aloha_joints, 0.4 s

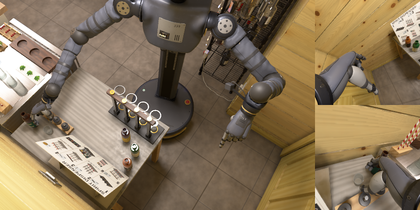R joints 20 48 -25 63 21 -40 86, 584 -563 104, 37 18 -91, 43 -90 0, 56, tips 15 12 124, 24 82 126, 7 82 126, -10 40 66, -22 39 60. L joints 54 58 -19 109 70 -97 16, 520 340 502, 0 0 -100, -97 26 0, 72, tips 15 12 123, 15 -106 124, 6 -44 74, -10 -40 66, -21 -39 60. Torso joints 860. Base. Camera 920 121 1463, -41 -8 -91, -27 96 4
[0.940, 1.019, -0.327, 1.905, 1.223, -1.692, 0.275, 0.75, 0.015, 0.012, 0.123, 0.015, -0.106, 0.124, 0.006, -0.044, 0.074, -0.010, -0.040, 0.066, -0.021, -0.039, 0.060, 0.343, 0.839, -0.430, 1.094, 0.373, -0.692, 1.499, 0.58, 0.015, 0.012, 0.124, 0.024, 0.082, 0.126, 0.007, 0.082, 0.126, -0.010, 0.040, 0.066, -0.022, 0.039, 0.060, 0.860, 0.000, 0.000, 0.000]

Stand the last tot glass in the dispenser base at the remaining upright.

[0.940, 1.020, -0.326, 1.907, 1.224, -1.693, 0.276, 0.74, 0.015, 0.012, 0.123, 0.015, -0.107, 0.124, 0.006, -0.044, 0.075, -0.010, -0.040, 0.066, -0.021, -0.038, 0.060, 0.448, 0.699, -0.462, 0.836, 0.306, -0.562, 1.459, 0.58, 0.015, 0.012, 0.124, 0.024, 0.082, 0.125, 0.007, 0.082, 0.126, -0.010, 0.040, 0.066, -0.021, 0.039, 0.059, 0.860, 0.000, 0.000, 0.000]
